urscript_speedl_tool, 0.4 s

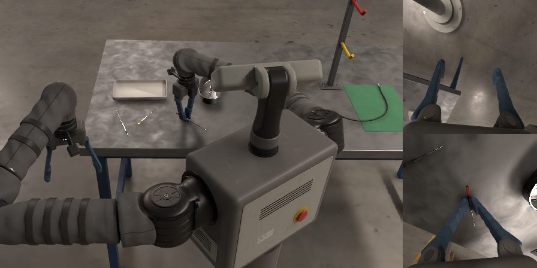R -17 1078 1391, 0 100 0, 66 -1 75, 5. L -320 913 909, 0 100 0, -96 0 -28, 124. Camera 1090, 3 64 77, 100 -4 0

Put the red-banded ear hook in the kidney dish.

speedl(in_tool([-0.002, -0.221, -0.001, 0.00, 0.00, -0.02]), a=5) # right
rq_move(237) # right
speedl(in_tool([0.000, 0.000, 0.000, 0.00, 0.00, 0.00]), a=5) # left
rq_move(0) # left
